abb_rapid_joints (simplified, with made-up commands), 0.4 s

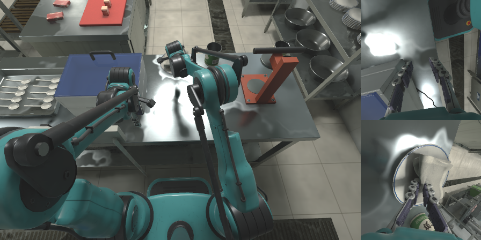R joints -16 58 124 -11 59 111, 818 1 42, 53 -2 -85, 85 -3 53, 10. L joints -2 8 134 0 90 88, 420 169 121, 0 1 -100, -100 6 0, 47. Torso joints 109. Camera 48 -1 798, 47 -1 -88, -3 -100 0
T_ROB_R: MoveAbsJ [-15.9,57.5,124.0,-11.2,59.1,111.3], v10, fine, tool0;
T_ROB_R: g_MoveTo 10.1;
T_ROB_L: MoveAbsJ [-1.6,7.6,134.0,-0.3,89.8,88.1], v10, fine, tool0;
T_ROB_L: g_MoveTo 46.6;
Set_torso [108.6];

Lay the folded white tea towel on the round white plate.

T_ROB_R: MoveAbsJ [-16.0,56.3,124.1,-11.2,59.2,111.4], v20, fine, tool0;
T_ROB_R: g_MoveTo 55.8;
